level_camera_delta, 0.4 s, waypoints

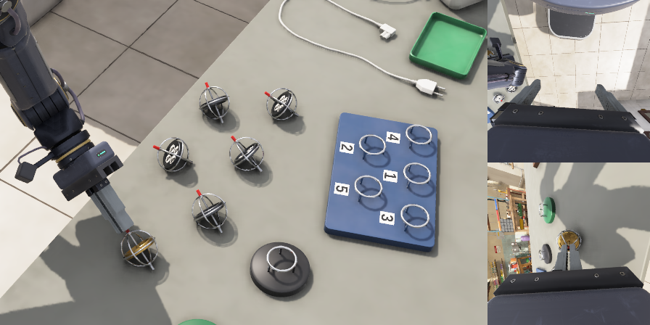R -119 1028 742, 59 57 -58, -57 79 20, 4. L -416 770 958, 0 100 0, -79 0 61, 110. Camera 1080, 5 76 65, 100 -7 0

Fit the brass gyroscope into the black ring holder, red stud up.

R516434493524501525496 L500500500500500500500
